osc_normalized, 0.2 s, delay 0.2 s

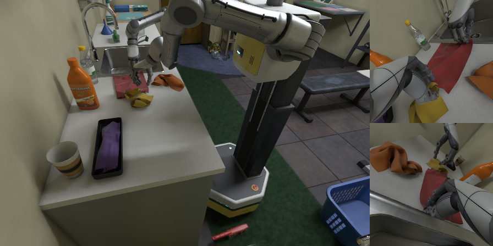R 598 -440 945, 0 2 -100, 20 98 2, 0, tips 18 47 133, 25 60 135, 6 58 135, -11 54 132. L 584 -194 991, 1 -2 -100, -87 50 -2, 29, tips 15 -28 134, 25 -74 135, 6 -74 135, -11 -75 131. Base. Camera 641 734 1505, -23 -72 -66, -96 28 3

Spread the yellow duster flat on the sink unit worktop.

[0.000, 0.000, 0.000, 0.000, 0.000, 0.000, 1.00, 0.000, 0.000, 0.000, 0.000, 0.000, 0.000, 0.000, 0.000, 0.000, 0.000, 0.000, 0.000, -0.015, 0.035, -0.016, 0.003, 0.001, 0.188, 0.44, 0.000, 0.000, 0.000, 0.000, 0.000, 0.000, 0.000, 0.000, 0.000, 0.000, 0.000, 0.000, 0.000, 0.000, 0.000]
